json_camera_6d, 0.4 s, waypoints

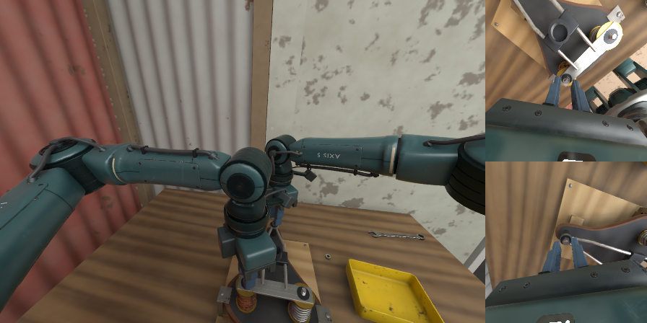R 93 161 485, 0 91 41, 34 38 -86, 21. L 7 208 313, 0 92 40, 34 38 -86, 21. Base. Camera 469, 0 -92 -40
{"right": {"position": [0.093, 0.161, 0.485], "rotation": [0.941, -0.140, 0.309, 0.339, 0.382, -0.860], "gripper": 0.021}, "left": {"position": [0.007, 0.208, 0.313], "rotation": [0.941, -0.139, 0.308, 0.338, 0.376, -0.863], "gripper": 0.021}, "base": [0.000, 0.000, 0.000]}

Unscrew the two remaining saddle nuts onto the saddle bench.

{"right": {"position": [0.094, 0.179, 0.493], "rotation": [0.941, -0.139, 0.310, 0.339, 0.378, -0.862], "gripper": 0.021}, "left": {"position": [0.007, 0.225, 0.321], "rotation": [0.941, -0.140, 0.308, 0.339, 0.376, -0.863], "gripper": 0.021}, "base": [0.000, 0.000, 0.000]}
